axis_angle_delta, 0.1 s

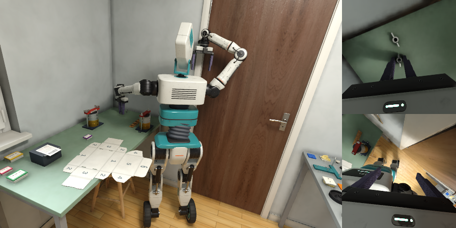R 221 -190 1343, 0 0 -100, 0 -100 0, 128. L 571 442 815, -1 0 -100, -67 -74 0, 28. Base. Camera -1255 322 1566, 91 -19 -38, -17 -98 9

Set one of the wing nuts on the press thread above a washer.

right position: 0.0 0.0 0.0
left position: 0.0 0.0 0.0; rotation: 0.02 -0.06 1.00 0.5; gripper: 1.2
base: 0.0 0.0 0.0
